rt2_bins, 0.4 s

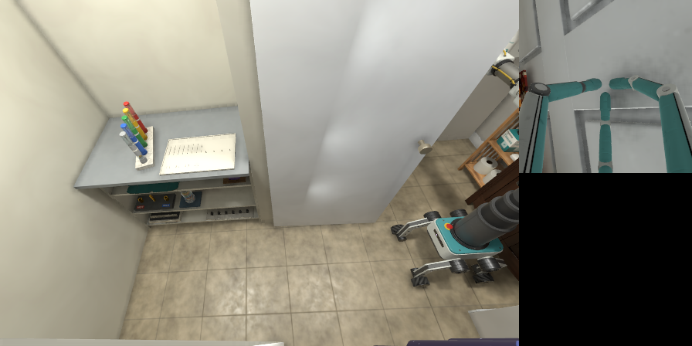R 580 -337 149, 56 71 -43, -45 69 57, 12, tips 0 -13 200, 11 6 199, -11 6 199. Base. Camera 1131 478 998, 6 -59 -81, -100 3 -9

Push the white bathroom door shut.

0 134 184 127 124 125 119 235 128 128 128 128 129 129 128 128 128 128 128 128
